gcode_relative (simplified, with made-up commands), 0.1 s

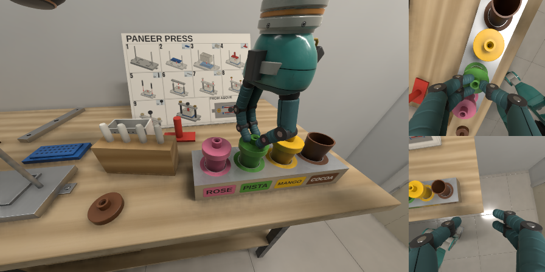R 431 -251 175, 32 14 -94, 41 -91 0, 56, tips 0 -37 145, 12 36 147, -12 36 146. L 403 13 113, 4 -1 -100, -70 -71 -2, 6, tips 0 12 144, 12 -13 146, -12 -11 145. Base. Head 21 36. Camera 189 31 255, 76 29 -59, 35 -94 0

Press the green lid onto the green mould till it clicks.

T1 G91 G1 X0.0 Y0.0 Z0.0 A0.0 B0.0 C0.0 S56.2
T2 G91 G1 X-0.1 Y-0.1 Z-1.7 A0.0 B0.0 C0.0 S0.0
T2 M100 (thumb) 0.0 -1.6 -1.0
T2 M100 (index) 0.0 1.6 -0.8
T2 M100 (middle) 0.0 2.2 -0.6
